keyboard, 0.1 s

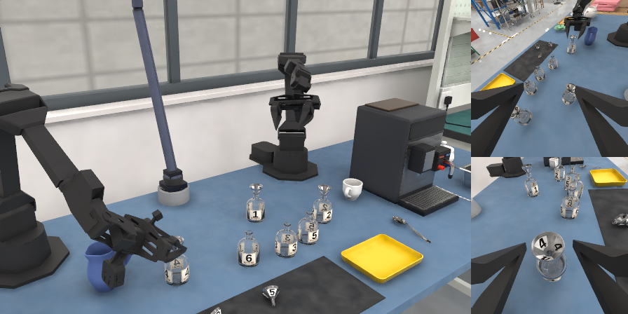R -135 531 804, 57 59 57, 69 4 -72, 60. L 154 365 1157, -27 58 -77, -89 15 42, 66. Camera 631, 0 37 93, 100 -1 0

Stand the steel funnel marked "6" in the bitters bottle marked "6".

L> s1 e1
